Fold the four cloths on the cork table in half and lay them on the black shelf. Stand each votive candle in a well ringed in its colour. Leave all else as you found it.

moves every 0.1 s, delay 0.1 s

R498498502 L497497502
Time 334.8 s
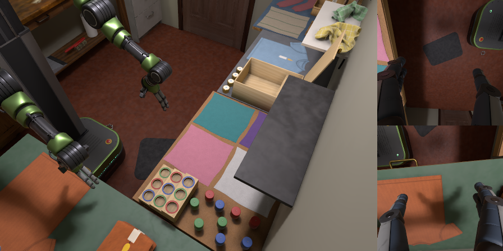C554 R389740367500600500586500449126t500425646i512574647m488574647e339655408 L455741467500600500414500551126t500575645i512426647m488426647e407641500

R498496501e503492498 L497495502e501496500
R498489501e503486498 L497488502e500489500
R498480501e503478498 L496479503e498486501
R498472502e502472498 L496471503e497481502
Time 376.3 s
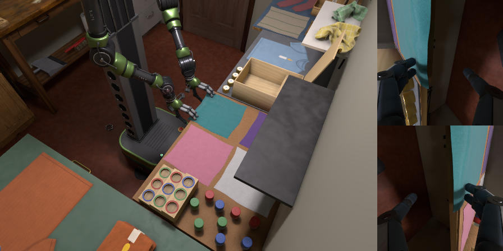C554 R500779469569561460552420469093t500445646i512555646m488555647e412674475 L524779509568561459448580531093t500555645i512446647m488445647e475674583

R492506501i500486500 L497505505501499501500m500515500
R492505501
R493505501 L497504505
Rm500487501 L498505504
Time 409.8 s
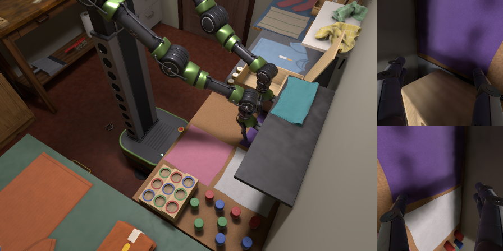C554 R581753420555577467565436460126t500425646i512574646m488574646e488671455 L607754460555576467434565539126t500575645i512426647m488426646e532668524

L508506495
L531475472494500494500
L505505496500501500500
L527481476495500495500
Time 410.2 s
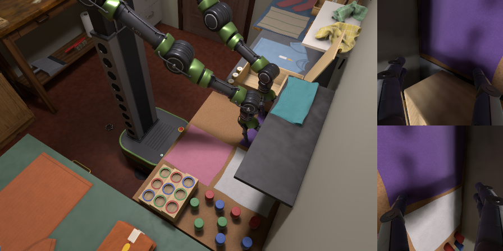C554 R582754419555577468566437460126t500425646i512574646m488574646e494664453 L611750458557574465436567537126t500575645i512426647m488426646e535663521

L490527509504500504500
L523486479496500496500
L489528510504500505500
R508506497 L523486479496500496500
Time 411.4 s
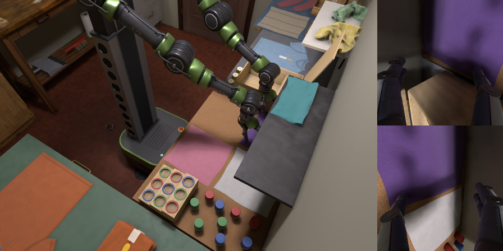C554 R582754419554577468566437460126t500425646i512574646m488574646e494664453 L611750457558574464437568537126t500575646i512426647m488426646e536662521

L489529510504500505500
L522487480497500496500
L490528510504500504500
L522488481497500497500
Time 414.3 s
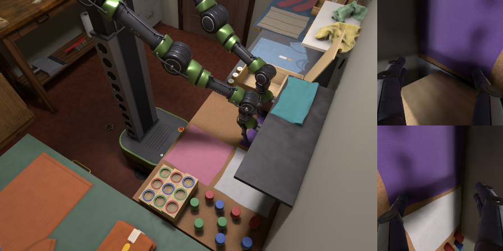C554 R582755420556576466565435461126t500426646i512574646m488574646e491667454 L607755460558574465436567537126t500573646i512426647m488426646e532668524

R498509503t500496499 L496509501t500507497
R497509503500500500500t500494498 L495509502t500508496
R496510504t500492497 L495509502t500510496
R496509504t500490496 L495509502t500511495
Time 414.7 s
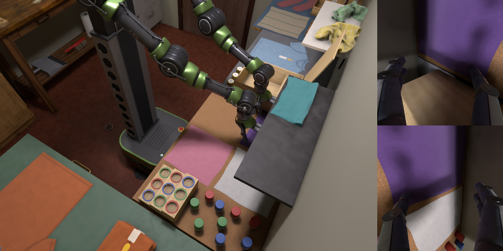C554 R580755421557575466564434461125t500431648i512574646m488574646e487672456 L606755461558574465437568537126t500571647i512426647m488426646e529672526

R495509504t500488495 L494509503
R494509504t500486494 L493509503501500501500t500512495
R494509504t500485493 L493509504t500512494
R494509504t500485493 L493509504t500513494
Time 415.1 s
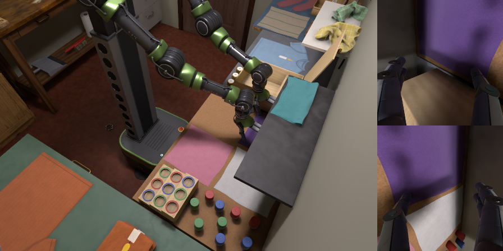C554 R578755422557575466564434461126t500431648i512574646m488574646e484676457 L604755463558573465437568537126t500571647i512426647m488426646e526676529

R493509504t500484492 L493509504t500512494
R493510505 L493508504t500513494
R493509505t500484492 L493508504
R492509505 L493509504t500513494
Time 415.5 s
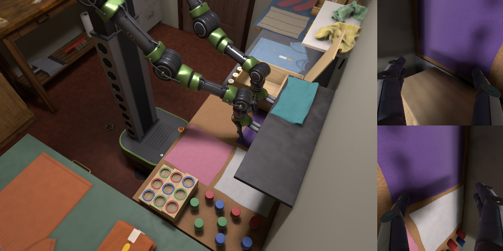C554 R576755423557575466564434461126t500428646i512574646m488574646e481679458 L602755464558574465436567538126t500574646i512426647m488426646e524679531

R492509505t500484492 L493509504
R492509504 L493509504t500511494
R492509504 L492509504
R492509504 L492508504
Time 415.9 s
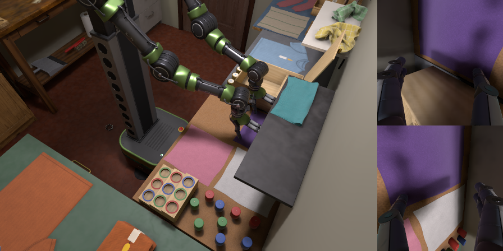C554 R574755425557575466564434461126t500426645i512574646m488574646e478681460 L599755465558574465436567538126t500575646i512426647m488426646e521681533

R492509504t500486493 L492508504
R492509505 L493508504
R492508505 L493508504t500509495
R493509505 L493508504
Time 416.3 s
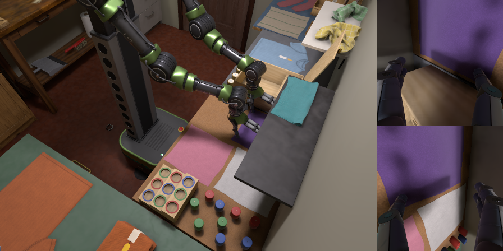C554 R572755426557575466564434461126t500424645i512574646m488574646e475684461 L597755467558574465436567538126t500577645i512426647m488426646e519684535

R494509503t500489494
Rt500489495
R498509501t500490495 Lt500508496
hold
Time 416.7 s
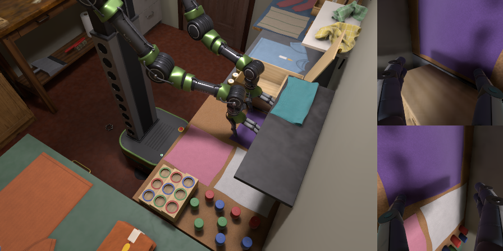C554 R570755427557575466564434461126t500423645i512574646m488574646e473685462 L595755468558574465436567538126t500577644i512426647m488426646e517685536

Lt500507497
Rt500490494
R499509500501500502500 L500508500501500502500
R499509501502500504500t500490495 L499509500503500504500t500507497
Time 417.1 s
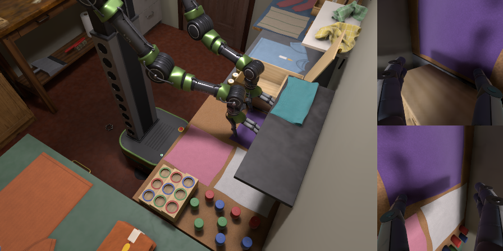C554 R570755427557575466564434461126t500424645i512574646m488574646e473685462 L595755468558574465436567538126t500576645i512426647m488426646e517685536

R498509501503500506500 L499510500504500506500
R498510501504500507500 L498510500505500508500t500507497
R497510502504500507500t500492496 L498509501505500508500
R497509502504500507500t500493496 L497509501505500509500
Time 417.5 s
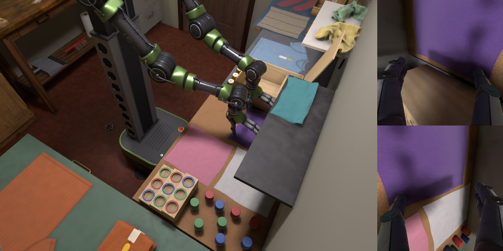C554 R569755427552579469568439459126t500422644i512574646m488574646e475684461 L595756468553579468432562540126t500576645i512426647m488426646e519683534

R496509502504500507500t500494496 L497509502505500508500
R496508502504500507500t500495497 L497508501505500508500
R495507503504500506500t500498498 L496507502505500507500t500503498
R494505504t500499499 L494505503t500502499
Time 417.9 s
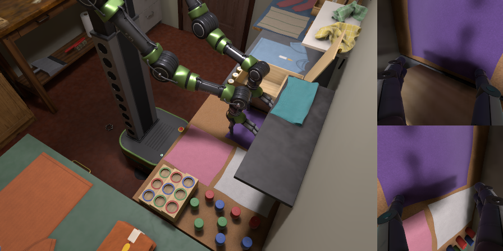C554 R567757429546584472572446457126t500419642i512574646m488574646e478681460 L593757469546585472427553543126t500580644i512426647m488426646e522680532

R493505505t500501500 L493504504t500500499
R492505505t500505503 L491504504t500499500
R492506505t500506503 L491505505t500497501
R493507505t500505503 L492506504t500496502
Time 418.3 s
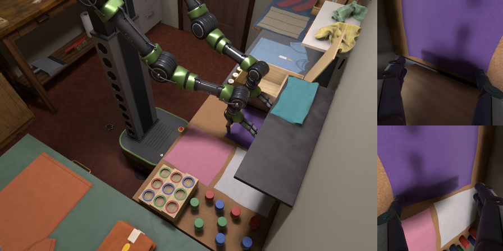C554 R564757431544586474573449456126t500421643i512574646m488574646e476683460 L590758471543586474426550544126t500580643i512426647m488426646e521681532

R494508504t500503501 L493507504t500496502
R494508504 L494507503
R493508504t500498499 L494508503
R493507505 L493507504
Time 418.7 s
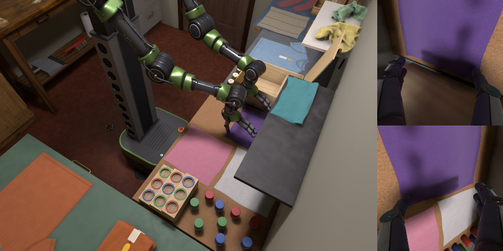C554 R561758432544586474573449456126t500431647i512574646m488574646e473685461 L587758473543586474426550544126t500572646i512426647m488426646e518684535

R492506505t500492498 L492507504
R492507505t500490497 L491506505t500507498
R492507505t500488496 L491506505t500508497
R491507506t500488495 L492506505t500510496
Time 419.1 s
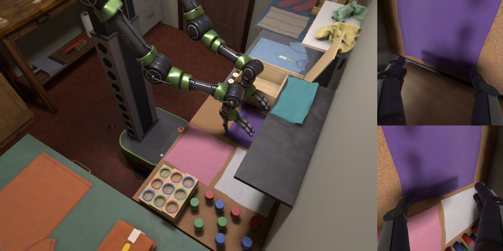C554 R559758433545586474573448456125t500431648i512574646m488574646e470687463 L584758474543586474426550544126t500569648i512426647m488426646e516686537

R491507506t500487494 L492507505t500510495
R491507506t500486493 L492507505t500511495
R492507505t500487493 L492507505t500511495
R491507506t500487493 L491506505t500512495
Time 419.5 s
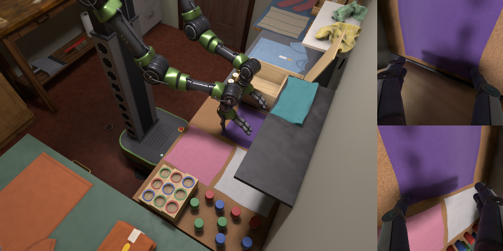C554 R556758435544586474573448456126t500427647i512574646m488574646e467689464 L581758476543586474426550544126t500572647i512426647m488426646e513688539

R491507506t500488494 L491506506
R491507506 L491507506t500511495
R491507505 L491507506t500510495
R492507505 L491507506
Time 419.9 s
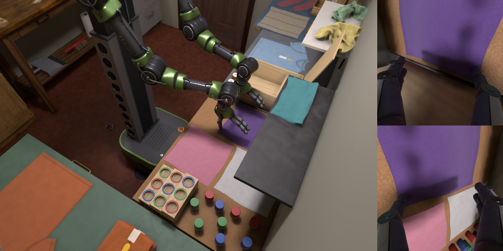C554 R553758437544586474573449456126t500423644i512574646m488574646e463691465 L579758478543586474426550544126t500575646i512426647m488426646e510690541

R492507505 L491506506
R491507505t500492497 L491506505
R491507505t500493497 L491506505
R491507506 L492506505t500507497
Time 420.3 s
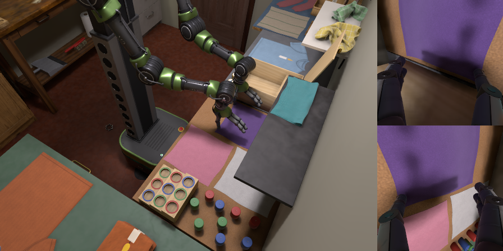C554 R551757438544586474573449456126t500424645i512574646m488574646e461692466 L576758479543587474426550544126t500577645i512426647m488426646e508692544

R491507506 L492506505
R491506506t500492496 L491506505t500505497
R491506505 L491506506t500505497
R491506505 L491506506
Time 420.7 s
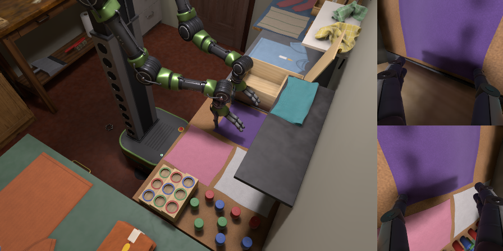C554 R548758440544586474573449456126t500424646i512574646m488574646e458694467 L573758481543587474426550544126t500576645i512426647m488426646e505693546

R492507504 L493506505
R495507503t500493496 Lt500506498
Lt500505498
hold
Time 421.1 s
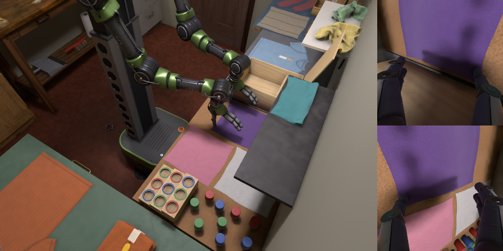C554 R546758441544586474573449455126t500425646i512574646m488574646e455695468 L571758482543586474426550544126t500576645i512426647m488426646e503694548

hold
R501502500 L501502499
R502498499 L503497498
R503494499 L503494498
R505492498t500499499 L505491497t500501499
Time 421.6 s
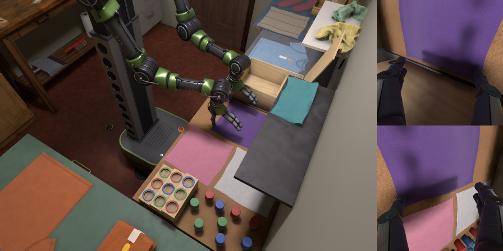C554 R546757441544586474574449455126t500420643i512574646m488574646e455695468 L570758483543587474425550544126t500579644i512426647m488426646e503695548

R509493495t500505502 L509494494t500496502
R514497492t500507503 L514497491t500495502
R519501488t500506503 L519502488
R521506488 L520506488
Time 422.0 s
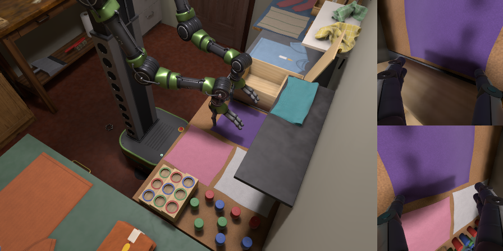C554 R547754440544586474573449456126t500421643i512574646m488574646e456694468 L572755481543586474426550544126t500578644i512426647m488426646e504694547

R516510490 L516510490
R510513494 L510513494
R505513497 L505512496
R503511499 L502511498
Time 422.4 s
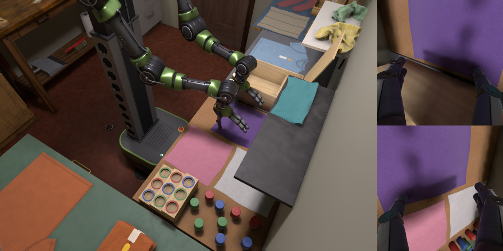C554 R552756437544586474574449456126t500425645i512574646m488574646e462692466 L577756478543586474426550544126t500575645i512426647m488426646e509691543

L501508498
hold
hold
R502505499
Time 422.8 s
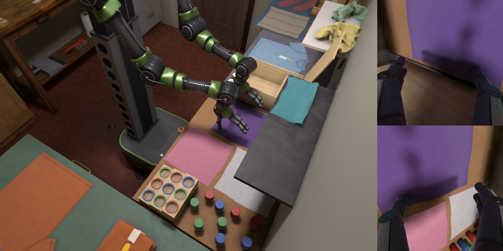C554 R553758437544586474574449456126t500425645i512574646m488574646e462691465 L577758478543586474426550544126t500575645i512426647m488426646e509691542

Rt500499500
hold
R500505500 L500504500
R498505501 L498505501
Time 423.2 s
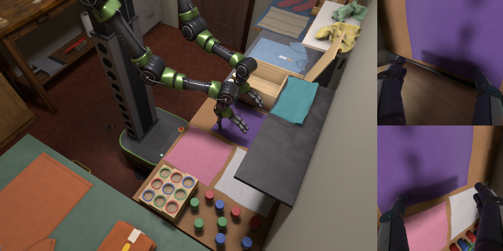C554 R553758437544586474574449456126t500425646i512574646m488574646e463691465 L577758478543587475426550545126t500575645i512426647m488426646e509691542

R495506503 L496505503
R493506504t500498499 L494505504t500501500
R492506505t500496498 L492506505
R491506505 L491506505t500504499
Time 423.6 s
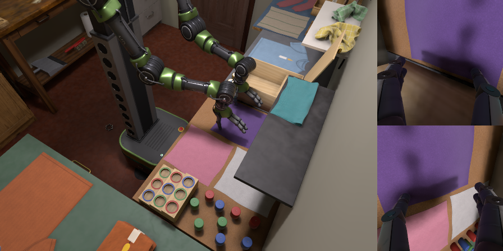C554 R551758438544586474573449456126t500430647i512574646m488574646e461692466 L576758479543587474426550544126t500571647i512426647m488426646e508692543

R491506506t500492497 L491506505t500506498
R491506506t500491496 L491505505t500508497
R491506506t500490496 L491506505t500510496
R491506505t500488495 L491506505t500511495
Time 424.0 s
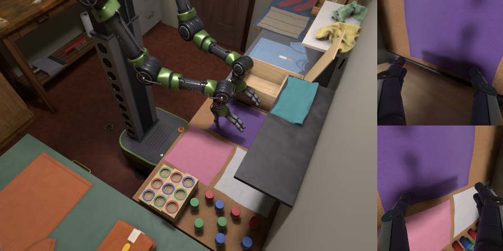C554 R549758440544586474573448456126t500430647i512574646m488574646e458693467 L573758481543586474426550544126t500570648i512426647m488426646e506693546

R491506505t500488495 L491506505t500511495
R491507506t500488495 L491506506t500511495
R491507506t500489495 L491506506t500511495
R490507506t500489495 L491506506t500511495
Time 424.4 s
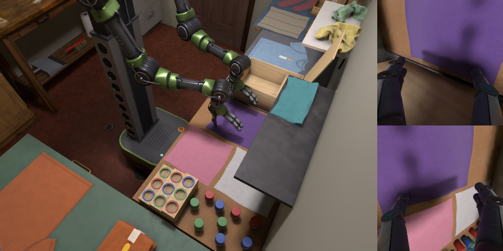C554 R546758441544586474573448456126t500427647i512574646m488574646e455695468 L571758482543586474426550544126t500573647i512426647m488426646e503694548

R490507506 L491506506t500510495
R490507506t500489494 L491506506
R490506507t500489494 L491506506t500509495
R490506507t500489494 L491506505
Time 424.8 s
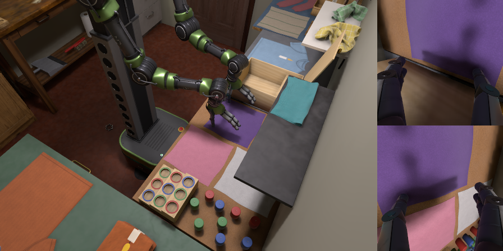C554 R543758443544586474573449456126t500426646i512574646m488574646e452696469 L568758484543586474426550544126t500576646i512426647m488426646e501695550

R490506506 L491506506
R490506506 L491506506
R491506506 L491505506
R490506506t500493496 L491506505
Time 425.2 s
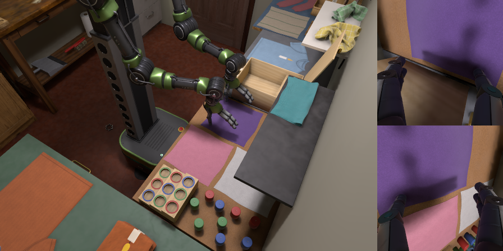C554 R540758445544586474573449456126t500423645i512574646m488574646e449697470 L565758486543586474426550544126t500577645i512426647m488426646e499697552

R490506506 L491506505t500506497
R490506505 L491505505
R491506505t500493497 L491505506t500506497
R491506506 L491506506t500506497
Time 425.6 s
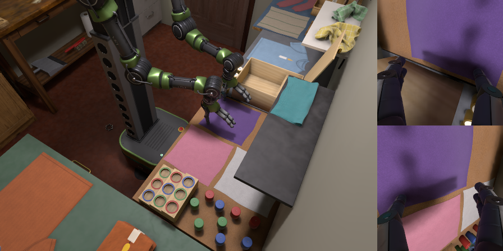C554 R538758446544586474573449456126t500423644i512574646m488574646e446698471 L563758487543587474426550544126t500576645i512426647m488426646e496697554

R490506506 L491505506t500505497
R490506506t500493497 L491506506
R490506506 L491505506t500506497
R490506506 L491505505t500506498
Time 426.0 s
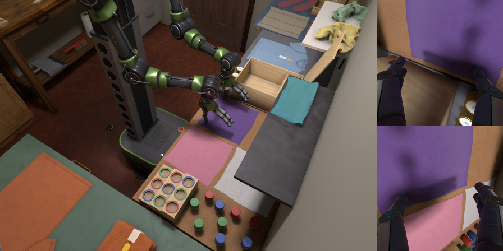C554 R535758448544586474573449456126t500425645i512574646m488574646e443698472 L560758489543586474426550544126t500575645i512426647m488426646e494698556

R490506506 L491505505
R491506506 L491506505
R491506506 L491506506
R490506506 L490506506
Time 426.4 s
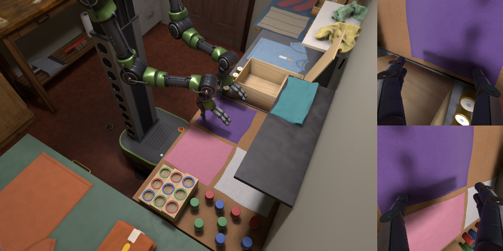C554 R532758449544586474573449456126t500425646i512574646m488574646e440699473 L557758490543586474426550544126t500574646i512426647m488426646e492699558

R490506506 L490506506
R490506506 L490505506t500509496
R490506506t500491496 L491505506
R490506506 L491505506t500509496
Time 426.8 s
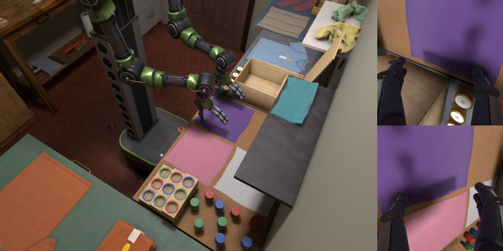C554 R530758451544586474573449456126t500426646i512574646m488574646e438699474 L554758492543586474426550544126t500574646i512426647m488426646e490699560

R490506506 L491506506t500508496
R490506506t500491495 L491506506
R490506506 L490505506
R490506506t500491495 L490505506
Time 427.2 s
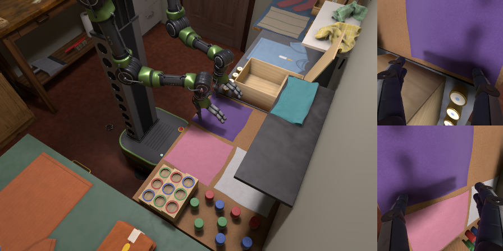C554 R527758453544586474573449456126t500426646i512574646m488574646e435700474 L552758494543586474426550544126t500574646i512426647m488426646e488700562

R490505506 L490505506
R490505506t500490495 L491505506t500508496
R490505506t500491496 L491505506
R490506506 L491505506
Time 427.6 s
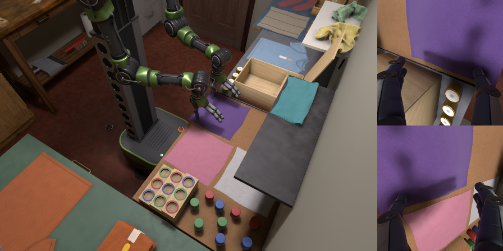C554 R524758454544586474573449456126t500424645i512574646m488574646e432700475 L549758495543586474426550544126t500576645i512426647m488426646e486700564

R490506506 L491505506
R490506506 L491505506
R492506505t500492496 L492505505t500506497
R494506504t500492496
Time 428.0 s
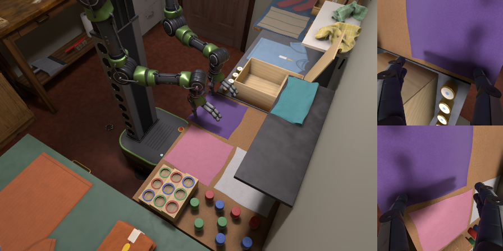C554 R521758456544586474573449456126t500425645i512574646m488574646e429700476 L546758497543586474426550544126t500576645i512426647m488426646e484700567

Rt500492496
Lt500506497
hold
hold
R498502501t500506499i500491500m500491500 L499501500t500493499i500509499m500509500
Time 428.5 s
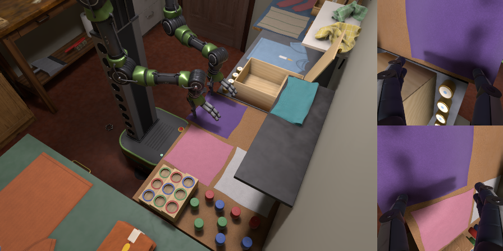C554 R521758456544586474574449456126t500425646i512574646m488574646e428700476 L546758497543587474426550544126t500575645i512426647m488426646e483700568

R498498500t500511499i500487500m500487500 L499497500499500499500t500488500i500512500m500512500
R498493499499500499500t500512500i500488500m500488500 L498491500499500498500t500487500m500512500
R498488498499500498500t500512500i500489500m500489500 L498487501499500497500t500487500i500511499m500511499
R496490500498500497500t500513500i500488500m500488500 L496489502498500497500t500487500i500511500m500511500
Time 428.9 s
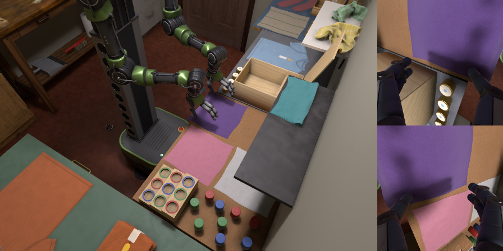C554 R520756456544586473573448456108t500436645i512561647m488561647e427701476 L545756498544586474426551544109t500563645i512438647m488438647e482701568

R494494502498500497500t500512500i500488500m500488500 L493494504498500496500t500487500i500511500m500512500
R489500507497500496500t500512500i500488500m500489500 L487499508497500495500t500487500i500512500m500512500
R483503511496500495500t500503500i500498500m500499500 L481503512497500494500t500499500i500501500m500501500
R476506515496500494500t500512500i500492500m500492500 L475505515496500494500t500492500i500506500m500506500
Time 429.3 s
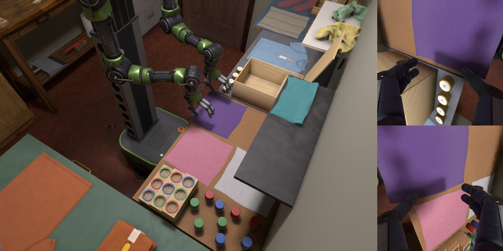C554 R517754458548583471571445457081t500450645i512548647m488548647e423701477 L542753500548583472429556543080t500548645i512451647m488452647e479701572

R471506517496500493500t500505500i500496500m500495500 L472506517496500494500t500496500i500503500m500503500
R470507518497500493500m500496500 L471507518496500494500m500505500
R472508517496500494500t500506500i500495500m500496500 L473508516496500494500i500501500m500501500
R477510513496500494500t500499500i500499500m500499500 L478510513496500494500t500489499i500508500m500508500
